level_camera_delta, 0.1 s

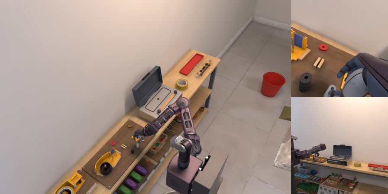R -109 1525 1053, -20 96 -21, -73 0 69, 18, tips 13 18 104, 13 61 105, 5 36 63, -8 34 55, -18 33 50. Base. Camera 2390, -2 72 70, 100 3 0

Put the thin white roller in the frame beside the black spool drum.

R500503499500500500501t500500500i500500500m500500500r500500500l500500500 B500500500
